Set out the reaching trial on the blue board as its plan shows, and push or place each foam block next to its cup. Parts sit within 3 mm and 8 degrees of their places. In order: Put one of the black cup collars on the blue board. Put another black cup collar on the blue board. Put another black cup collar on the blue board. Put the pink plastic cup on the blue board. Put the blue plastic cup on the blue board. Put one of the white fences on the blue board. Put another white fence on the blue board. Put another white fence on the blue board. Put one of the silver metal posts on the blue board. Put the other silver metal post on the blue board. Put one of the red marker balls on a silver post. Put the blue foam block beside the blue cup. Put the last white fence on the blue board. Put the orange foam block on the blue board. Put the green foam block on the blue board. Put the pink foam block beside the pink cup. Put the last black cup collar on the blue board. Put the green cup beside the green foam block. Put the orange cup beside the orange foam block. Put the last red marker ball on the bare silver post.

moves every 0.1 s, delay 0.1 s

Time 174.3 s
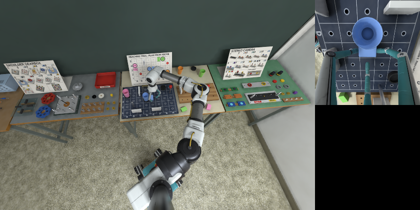C562 R489745399500600500542500591055t500463699i531520699m476515698e568662357 E464562

Ri497494500m498501501
Rt500503500
Rt500506499i493492498m502499499
Ri491492497m504498499
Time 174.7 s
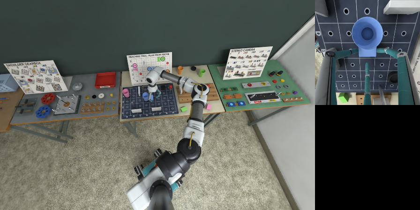C562 R489745399500600500542500591058t500463699i532519700m473515699e568662357 E464562

Ri492492498
R500498498i494492498m501500500
Rt500505499i496493499m499501500
Rt500504500i497494500m497501501
R500499498m497501501
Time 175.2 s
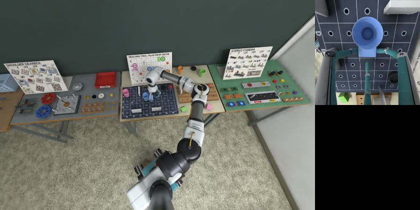C562 R489745399500600500542500591055t500463699i531519699m476514698e568662357 E464562

Rt500505500i496493499
Ri495494498
Rt500504499i496495499m499501500
Rt500503499i497496499m498501500
